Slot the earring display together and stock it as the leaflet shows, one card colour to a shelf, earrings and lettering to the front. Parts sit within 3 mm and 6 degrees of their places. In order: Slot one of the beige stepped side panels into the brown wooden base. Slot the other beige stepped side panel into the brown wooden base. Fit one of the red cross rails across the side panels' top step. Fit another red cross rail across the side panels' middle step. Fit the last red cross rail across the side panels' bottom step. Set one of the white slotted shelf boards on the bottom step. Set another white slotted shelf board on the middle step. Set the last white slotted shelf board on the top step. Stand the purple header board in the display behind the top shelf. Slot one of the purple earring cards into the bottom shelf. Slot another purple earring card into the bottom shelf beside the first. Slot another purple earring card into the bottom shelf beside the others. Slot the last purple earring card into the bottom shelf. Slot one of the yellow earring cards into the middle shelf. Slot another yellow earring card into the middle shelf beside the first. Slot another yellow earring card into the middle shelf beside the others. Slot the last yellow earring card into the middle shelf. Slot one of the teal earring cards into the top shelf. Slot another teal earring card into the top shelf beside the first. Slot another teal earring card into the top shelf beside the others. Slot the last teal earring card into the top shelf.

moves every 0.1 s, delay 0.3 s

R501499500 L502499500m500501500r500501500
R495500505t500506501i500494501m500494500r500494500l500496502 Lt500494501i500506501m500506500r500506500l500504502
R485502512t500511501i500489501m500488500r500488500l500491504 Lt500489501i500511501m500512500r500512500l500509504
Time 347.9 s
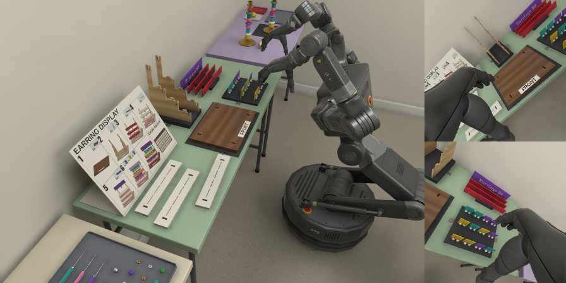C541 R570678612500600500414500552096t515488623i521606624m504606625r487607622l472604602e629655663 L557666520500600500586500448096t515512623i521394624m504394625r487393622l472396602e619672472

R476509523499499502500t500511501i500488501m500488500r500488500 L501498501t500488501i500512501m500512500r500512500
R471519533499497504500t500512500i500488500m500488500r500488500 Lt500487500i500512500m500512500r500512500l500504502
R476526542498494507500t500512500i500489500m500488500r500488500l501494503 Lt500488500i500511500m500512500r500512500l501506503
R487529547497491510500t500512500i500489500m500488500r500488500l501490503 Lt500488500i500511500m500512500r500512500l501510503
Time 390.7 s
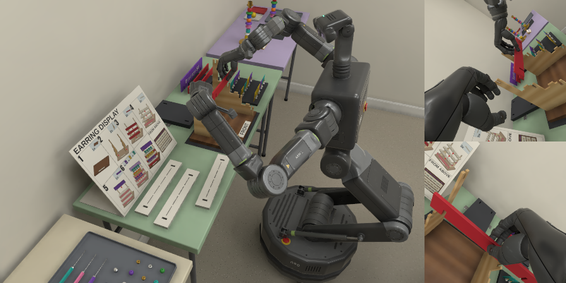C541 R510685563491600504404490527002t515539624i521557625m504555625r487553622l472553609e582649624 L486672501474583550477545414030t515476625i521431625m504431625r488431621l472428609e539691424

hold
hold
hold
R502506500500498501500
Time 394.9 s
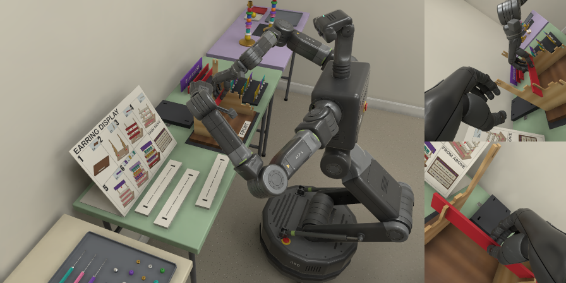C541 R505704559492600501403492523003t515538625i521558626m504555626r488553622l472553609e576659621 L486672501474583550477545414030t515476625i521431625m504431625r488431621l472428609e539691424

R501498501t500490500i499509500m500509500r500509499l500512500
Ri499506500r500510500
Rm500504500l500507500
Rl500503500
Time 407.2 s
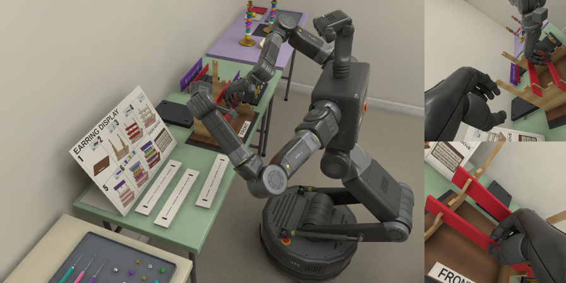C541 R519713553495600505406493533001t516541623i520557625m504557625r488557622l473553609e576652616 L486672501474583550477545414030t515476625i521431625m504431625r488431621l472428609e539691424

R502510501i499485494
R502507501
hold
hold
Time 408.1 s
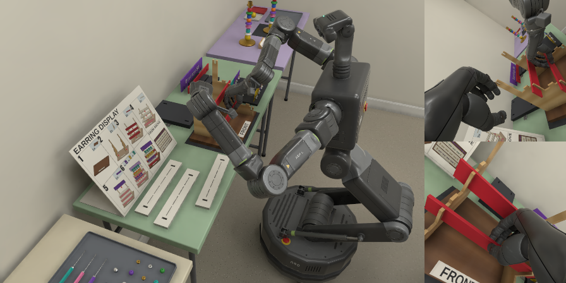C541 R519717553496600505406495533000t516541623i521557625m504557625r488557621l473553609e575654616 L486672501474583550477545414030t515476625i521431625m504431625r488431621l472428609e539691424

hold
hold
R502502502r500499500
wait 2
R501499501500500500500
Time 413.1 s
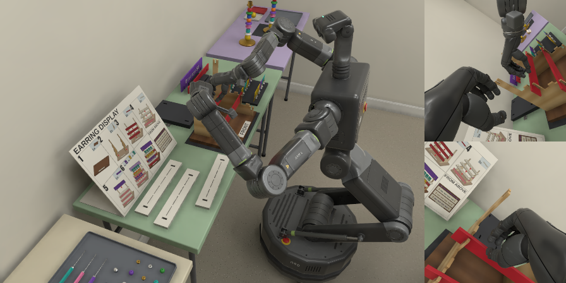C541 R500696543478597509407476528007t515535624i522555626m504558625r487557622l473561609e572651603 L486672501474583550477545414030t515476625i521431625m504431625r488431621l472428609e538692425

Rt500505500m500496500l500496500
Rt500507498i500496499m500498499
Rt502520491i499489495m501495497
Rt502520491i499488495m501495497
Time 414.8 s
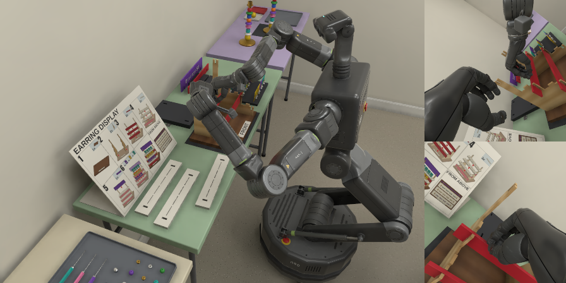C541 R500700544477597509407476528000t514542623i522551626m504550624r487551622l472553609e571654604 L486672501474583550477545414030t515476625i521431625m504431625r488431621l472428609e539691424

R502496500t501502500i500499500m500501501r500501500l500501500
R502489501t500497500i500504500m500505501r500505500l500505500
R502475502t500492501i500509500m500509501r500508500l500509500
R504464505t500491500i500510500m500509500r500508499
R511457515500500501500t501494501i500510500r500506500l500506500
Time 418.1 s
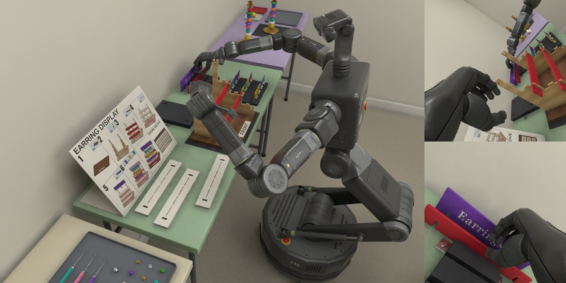C541 R481730659465593514411463527013t515533625i521561625m504560625r487561622l472563609e598683652 L486672501474583550477545414030t515476625i521431625m504431625r488431621l472428609e539691424

hold
hold
hold
R501489498
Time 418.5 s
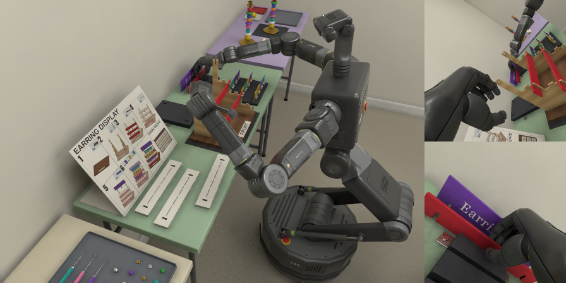C541 R480736659465592515411462527013t515533625i521561625m504560625r487561622l472563609e597687651 L486672501474583550477545414030t515476625i521431625m504431625r488431621l472428609e539691424

R501481497
R501489497
R502507498
R502514499
R501509501
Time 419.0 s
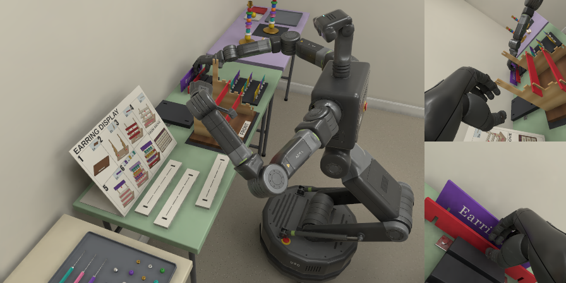C541 R480732659465592515412462527013t515533625i521561625m504560625r487561622l472563609e597685651 L486672501474583550477545414030t515476625i521431625m504431625r488431621l472428609e539691424

R501503500
R501500500500499500500
hold
hold
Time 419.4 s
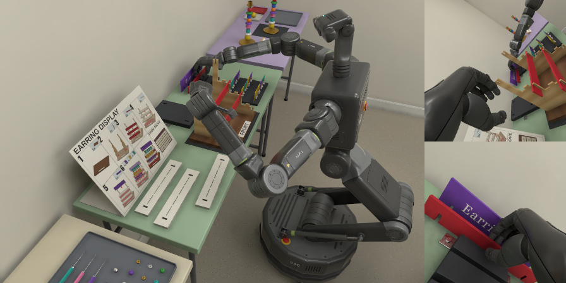C541 R480736658465592515412462527013t515533625i521561625m504560625r487561622l472563609e597687651 L486672501474583550477545414030t515476625i521431625m504431625r488431621l472428609e539691424

hold
Rt500507500i500495500m500495500r500494500l500494500
hold
Rt500507500i500495500m500495500r500494500l500494500
Rt500501499i499500500m500495500r500494500l500494500
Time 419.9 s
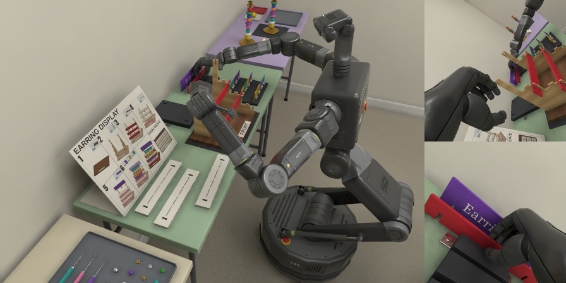C541 R480736658465592514411462526013t515533625i521561625m504560625r487561622l472563609e597687651 L486672501474583550477545414030t515476625i521431625m504431625r488431621l472428609e539691424

Rt500505498i499498499m500500499
Rt500510497i499496499m500499499r500498499
Rt501516495i500494498r500497499
Rm500498499
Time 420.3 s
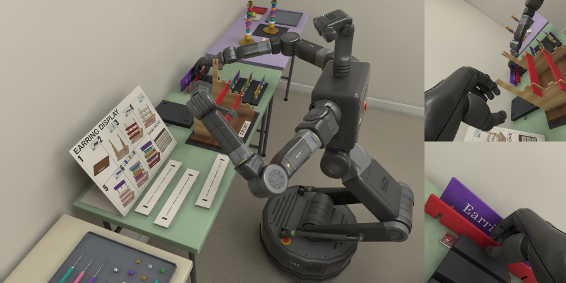C541 R480736658465592514411462526004t515537625i521557626m504555626r487555622l472556610e597687651 L486672501474583550477545414030t515476625i521431625m504431625r488431621l472428609e539691424

Rr501496498
Rm500497499r501495498
R501490500
R501474500r501496498
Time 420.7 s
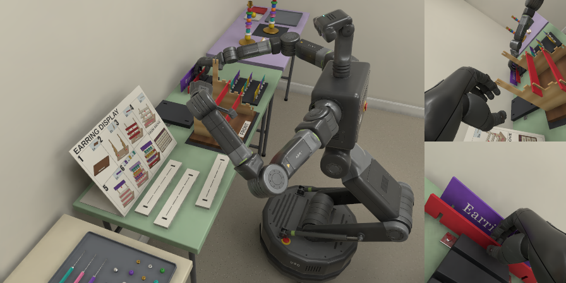C541 R480736658465593514411462526003t515538625i521556625m504556625r487554623l472553610e597687651 L486672501474583550477545414030t515476625i521431625m504431625r488431621l472428609e539691424

R504457500
R508447498e507469504
R516444494499500499500i499493498r500499499
R524444492499500498500
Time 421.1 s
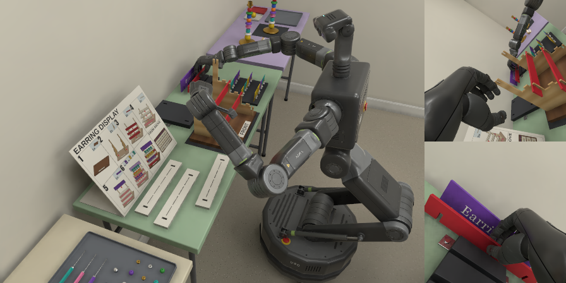C541 R480732658465593514411462526002t515538625i521556625m504555625r487554623l472553610e597685651 L486672501474583550477545414030t515476625i521431625m504431625r488431621l472428609e539691424

R533449488499500498500
R540458486499500497500
R547467483498500497500
R552475481498500497500
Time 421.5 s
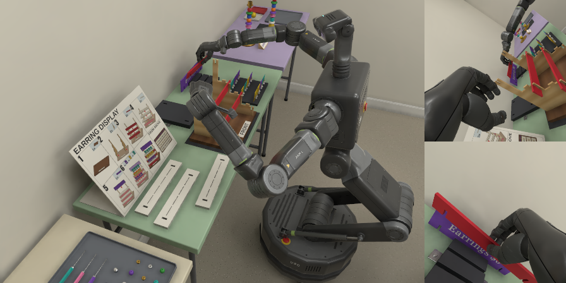C541 R484714657465593514411463527001t516539625i521557626m504555625r487552621l472553610e602672654 L486672501474583550477545414030t515476625i521431625m504431625r488431621l472428609e539691424

R555482479498499496500
R555486476499499496500
R553489472498499496500
R551490468498500496500e530491504
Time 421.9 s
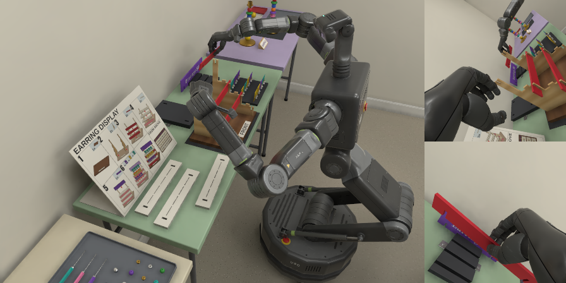C541 R502697650469594513410466527001t516539624i520557626m504555625r487552621l472553610e616665659 L486672501474583550477545414030t515476625i521431625m504431625r488431621l472428609e539691424

R546491463498500495500t500512496i500492497r501500500
R542492457498500495500
R535493451498499495500
R528494447498499496500
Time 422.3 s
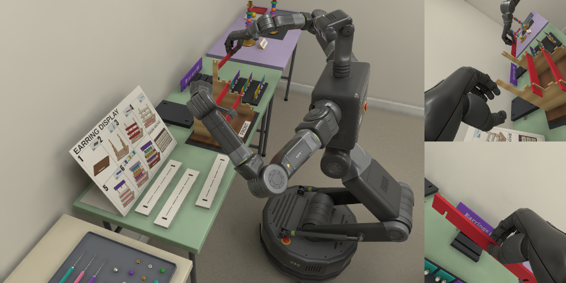C541 R523692639473596511408471527001t516539624i520557626m504555625r487552621l472553610e630663662 L486672501474583550477545414030t515476625i521431625m504431625r488431621l472428609e539691424

R520496444498499496500e480478488
R513498441498500496500
R506498440498500496500
R500499439499500496500
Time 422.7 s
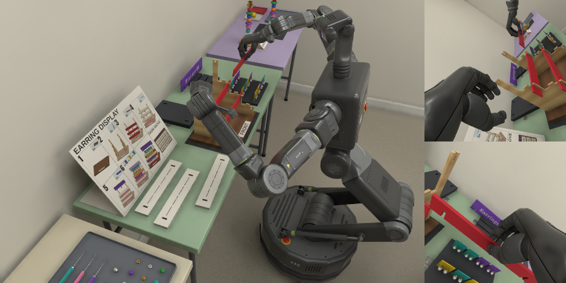C541 R538690621478597508407477527001t516539625i521556625m504555625r488553622l472553610e632658661 L486672501474583550477545414030t515476625i521431625m504431625r488431621l472428609e539691424

R496501440499499497500
R493501440498499497500e454477462
R492501440498499497500e456478458
R491501441498500497500
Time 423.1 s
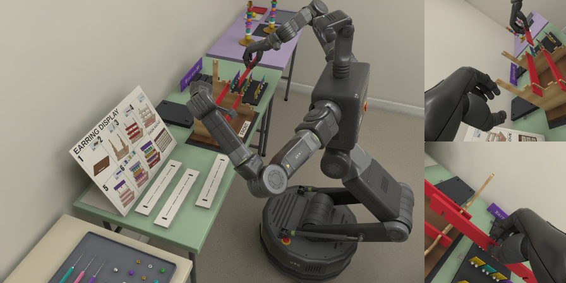C541 R541690597483598507406482528001t516539625i521556625m504555625r488553622l472553610e618648653 L486672501474583550477545414030t515476625i521431625m504431625r488431621l472428609e539692425

R492506441
R492513444499500498500
R493523449499499498500
R494536459499499498500
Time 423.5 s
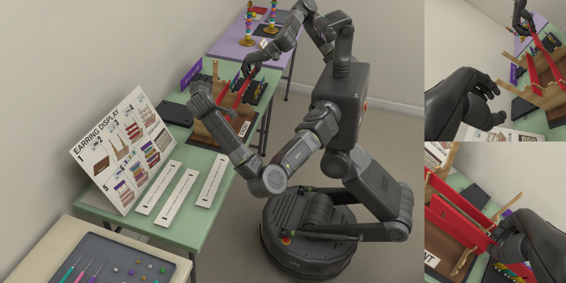C541 R537690573488599505405487527001t516539625i521556625m504555625r488553622l472553610e600639637 L486672501474583550477545414030t515476625i521431625m504431625r488431621l472428609e539691424

R497543472499500499500
R499543484
R501533493
R501520498
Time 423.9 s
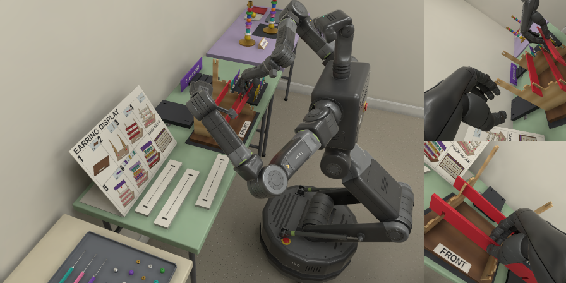C541 R534697554490599504404490527001t516539625i521556625m504555625r488553622l472553610e585640620 L486672501474583550477545414030t515476625i521431625m504431625r488431621l472428609e539691424

R501508500
hold
hold
R502499501
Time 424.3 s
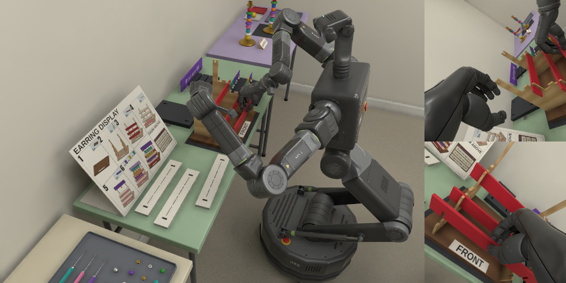C541 R534714548491600503404491527001t516539625i521556625m504555625r488553622l472553610e579646615 L486672501474583550477545414030t515476625i521431625m504431625r488431621l472428609e539691424

hold
R501500501
R501505502498498501500r499500500
R501512503497497501500
R502515503e498507504
R501514501499499501500
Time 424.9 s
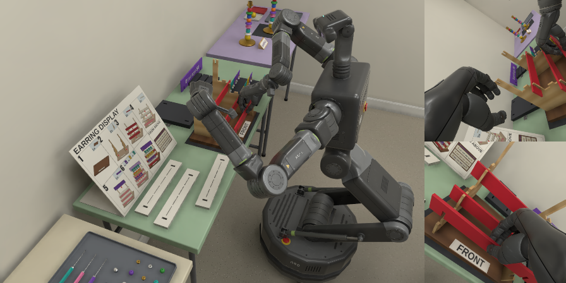C541 R534714548491600503404490527001t516539625i521556625m504555625r488553622l472553610e578646615 L486672501474583550477545414030t515476625i521431625m504431625r488431621l472428609e539691424

R501512500
R501511500
R501510501
R500509501
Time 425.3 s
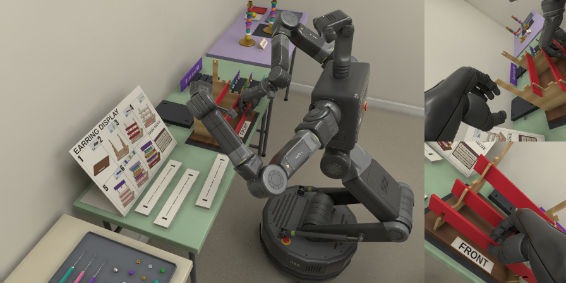C541 R533720549490599500404490525001t515539625i521556625m504555625r487554622l472553610e578649617 L486672501474583550477545414030t515476625i521431625m504431625r488431621l472428609e539692424

R502506501
R504503500
R503502500
R501503501
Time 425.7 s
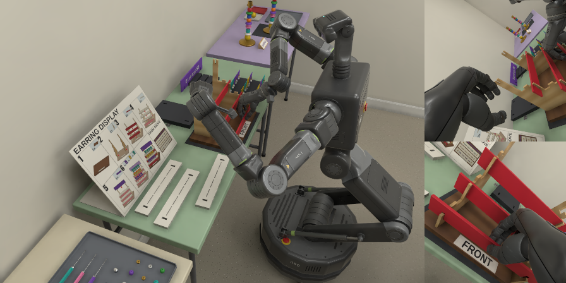C541 R533724548489599500404490524001t515539625i521556625m504555625r487554622l472553610e576651616 L486672501474583550477545414030t515476625i521431625m504431625r488431621l472428609e539691424

Rt500511496i499491496r501499500
hold
hold
hold
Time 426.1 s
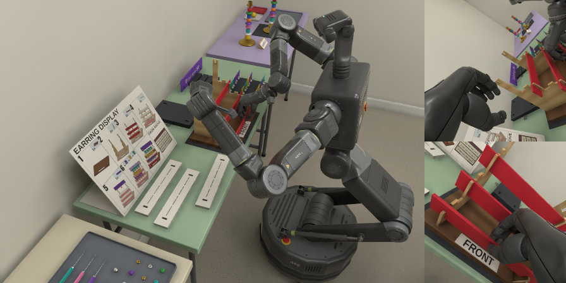C541 R534726548489599500404490524001t516539625i521557626m504555625r487554622l472553610e576652616 L486672501474583550477545414030t515476625i521431625m504431625r488431621l472428609e539691424

R501503500500500499500t500517494i500488496m500496498r500498499
R500507500499500498500t501524490i500485494m500494497r500497499
R500510500
R501509500t501524489i499484493r500497499
R501506500m501494497
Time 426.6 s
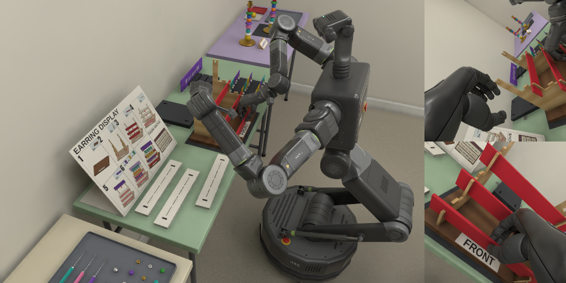C541 R533726548490599500404490524001t515540624i521556625m504555625r488554622l472553610e576652616 L486672501474583550477545414030t515476625i521431625m504431625r488431621l472428609e539691424

hold
hold
hold
R501499500
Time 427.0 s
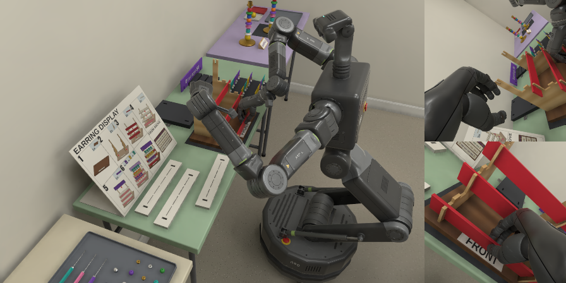C541 R533730548491600499403492525000t516540624i522556625m504555625r487553622l472553610e575655616 L486672501474583550477545414030t515476625i521431625m504431625r488431621l472428609e539691424

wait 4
R501499500
hold
hold
hold
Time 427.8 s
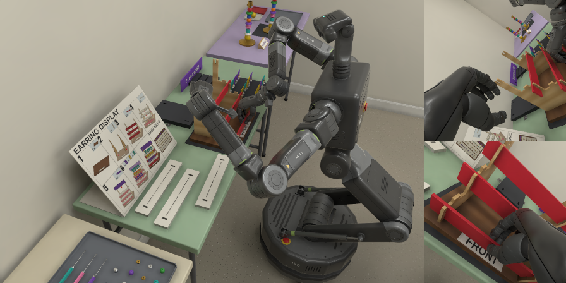C541 R533730548491600499403492525000t516540624i522556625m505554625r487553622l472553610e575655616 L486672501474583550477545414030t515476625i521431625m504431625r488431621l472428609e539692425

hold
Rt501524490i497484493r501496498
hold
Rt501520492i499487494m500496498r500497499 Lt500496500i500502500m500503500r500502500l500502500
Rt501508497i501495498m500498499r500499500 Lt500495499i500501500m500501500r500503500l500504500
Rt501500500i502501500m500501500r500501500 Lt501483496i500508499m500504499
Rt500499500i501501500m500501500r500502500l500502500 Lt500499500i500503500m500502500
Rt500499500i501502500m500502500r500502500l500503500 Lt501490498i500505499m500504499
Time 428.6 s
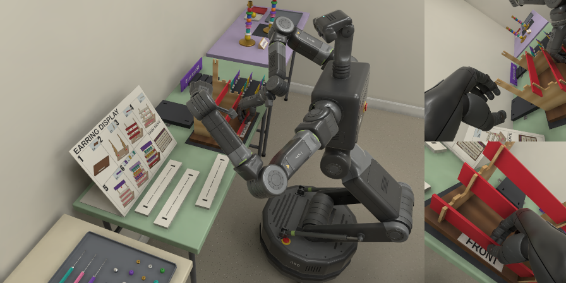C541 R533730548491600499403492525001t515540624i521556625m505555625r487553622l472553610e575655616 L486672501474583550477545414027t515474625i521432625m504432625r488432621l472429609e539691424

Rt500498500i501502500m500502500r500503500l500504500 Lt500507502i500498501m500501501
Rt500494500i500505500m500505500r500506500l500506500
Rt500488499i500510500m500511500r501508499l501513500 Lm500499500
Rt500485499i499514500m500515500r500512500l499516500
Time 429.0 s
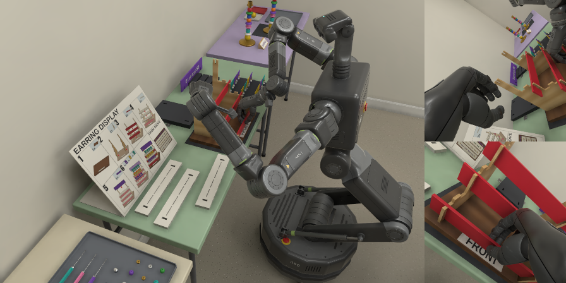C541 R533730548491600499403492525005t516537625i522558625m505556625r487554622l472555610e575655616 L486672501474583550477545414016t515466623i521436625m504435625r488434621l472432609e539691424

Rt500485500i499515500m499515500r500514500l500514500
Ri499509500r500511500l500512500
Rr500509500
Rm500504501
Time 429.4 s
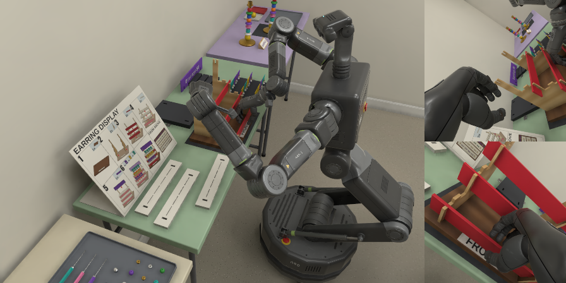C541 R533730548491600499403492525025t516527624i522568625m505567625r488563621l472567610e575655616 L486672501474583550477545414021t515471624i521434626m504435625r488434621l472432609e539691424

Rm500504501
Rm500504501
Rm500504500
R501497501 L502499501
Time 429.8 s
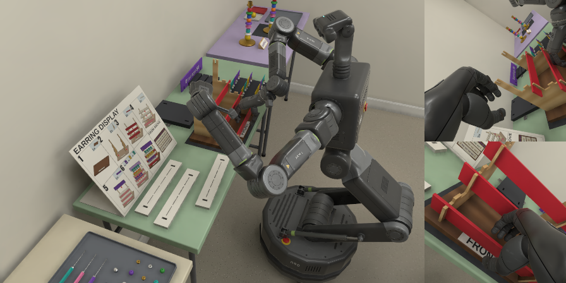C541 R533730548491600499403492524044t515517625i521577625m504575626r488577622l472579610e575655616 L486672501474583550477545414021t515471624i521434626m504435625r488434621l472432609e539691424

R501491501 L501506504499497498500
R500482501500501500500 L499515508497493496500
R499469503499504499500 L497529513496488493500
R498459505497508499500m499503500 L495541516495484491500
R497458509495511499500 L495549518494483490500
R497462510494513498500m500499500 L495551518494482491500
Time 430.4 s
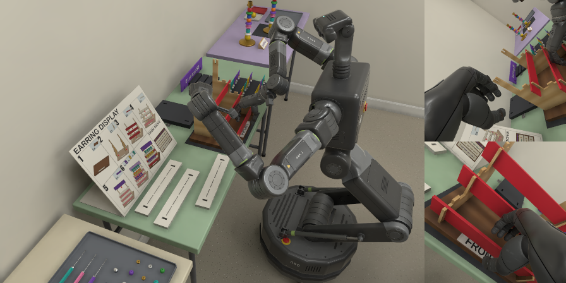C541 R534727548492600500403492525045t515517625i521577625m504577626r488577622l472579610e575653616 L486675503475584548482545412022t515471624i521434626m504435625r488434621l472432609e540691424

R495464514494515498500m500497500 L495551518494482491500
R492463516494515498500 L495551518494482490500
R490463520494515498500 L495549518494483490500
R488463522495514499500 L494549518494483491500
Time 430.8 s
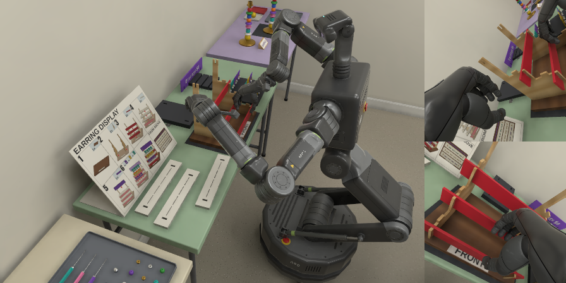C541 R532712551493600495408496538046t516517625i521577625m503580626r487577622l472579610e580647619 L483694509477590536507538408022t515471624i521434626m504435625r488434621l472432609e544691420

R489472520496512499500 L495544514495486493500
R492484515497508499500 L498536511497489495500
R497494508 L499522505498494497500
R500498503499502500500
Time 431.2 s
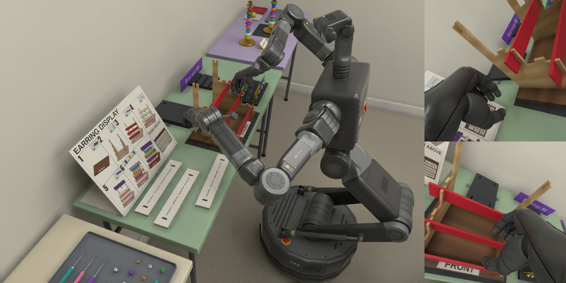C541 R528698558494599488417502556045t516517625i521577625m504577625r487577622l472579610e584643622 L481715515483596523534528410022t515471624i521434626m504435625r488434621l472432609e541696423

hold
hold
hold
L501498501
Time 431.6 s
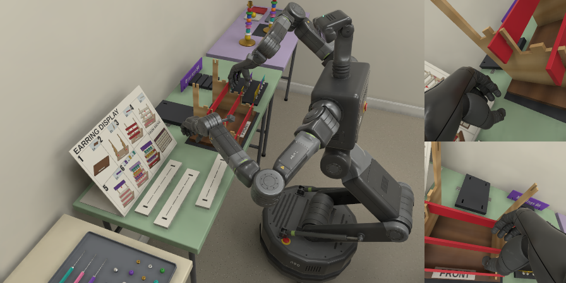C541 R525694562494599486422504562045t516517625i521577625m504577625r488577622l472579610e586642623 L480725518486597518544523413022t515471624i521434626m504435625r488434621l472432609e540699425

R501497500 L502497501
R502492500501500501500e501495498 L502492501e501494499
R502486500e502490497 L502485500e502490500
R503480499e503485497 L502478499501500501500e503486501
R503475500e504483497 L502475500e503486503
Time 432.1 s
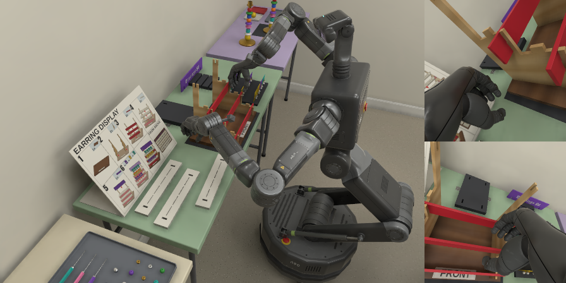C541 R525694562494599486422504563045t516517625i521577625m504577625r487577622l472579610e586642623 L480725518486597518544523413022t515471624i521434626m504435625r488434621l472432609e540699425

R502471500e505480497 L501471501e502485505
R501470501e506478496 L501470501e501483505
R501476501e505479496 L501475501e502483504
R501478501e504480497 L501478500e502483503
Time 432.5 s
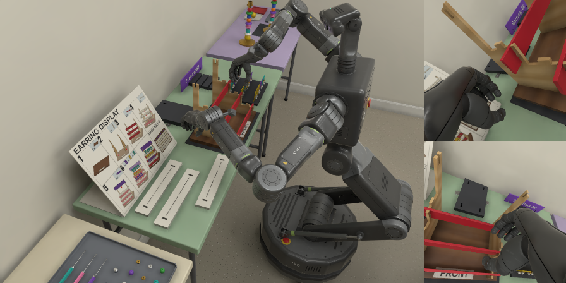C541 R526685561493599486422503563045t516517625i521577625m504577625r487577622l472579610e587637622 L480716517485597519544524413022t515471624i521434626m504435625r488434621l472432609e541694425

R501478501e504480497 L501478500e502483503
R501478501e504481497 L501478500e502482503
R501479501e503481497 L502478501e502482503
R501478501e503480497 L502478501e502482503
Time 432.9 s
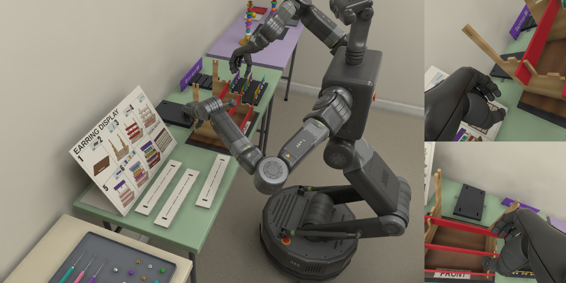C541 R526675561493599486422503563045t516517625i521577625m504577625r487577622l472579610e589628621 L480706517485597519544524413022t515471624i521434626m504435625r488434621l472432609e541688427

R502479500e503480497 L501478501e502481503
R501478500e503479497 L501478501e502481503
R501477500e502479497 L501477501e501480503
R501477501e502480498 L501477500e502481503
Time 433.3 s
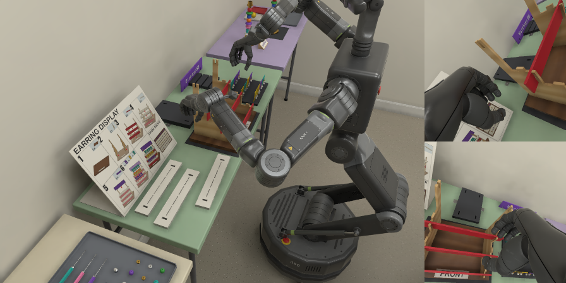C541 R526667561493599486422503563045t516517625i521577625m504577625r487577622l472579610e591621620 L480698517485597519544524413022t515471624i521434626m504435625r488434621l472432609e542681428

R501477501e502479498 L501477500e502480503
R501476501e502478498 L501477501e501480503
R501477501e501479498 L501477501e501480503
R501478501e500480498 L501478500499500499500e501481503
